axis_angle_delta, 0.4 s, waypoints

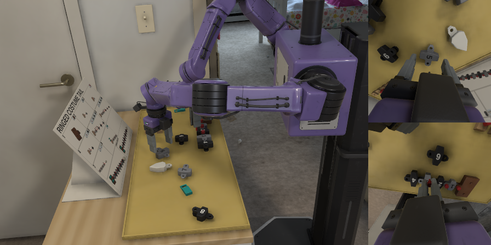R 427 -58 873, 0 0 -100, 49 -87 0, 12. L 549 40 842, 0 0 -100, 64 77 0, 67. Base. Camera 328 1081 1500, 11 -87 -48, -99 -8 -8

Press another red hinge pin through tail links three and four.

right position: -3.0 2.0 -1.2; rotation: 0.00 0.02 1.00 3.2; gripper: 0.0
left position: 0.0 0.0 -0.1; rotation: -0.15 -0.46 -0.88 0.4
base: 0.0 0.0 0.0
